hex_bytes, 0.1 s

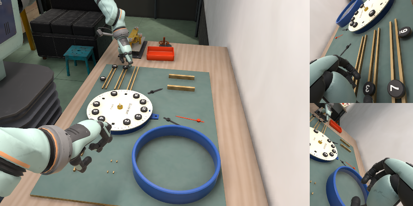R -96 347 302, 18 95 25, 55 -31 78, 17, tips 14 18 90, 14 60 92, 5 37 62. L -109 492 913, 2 100 -2, -55 2 84, 22, tips 14 -15 91, 13 -63 92, 6 -37 63. Base. Camera 520, 2 60 80, 100 -3 0

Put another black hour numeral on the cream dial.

800800800800800800C988008008008008008008008008008077F88277F680A7E3D3D8067ED80080780F800800800800800800800
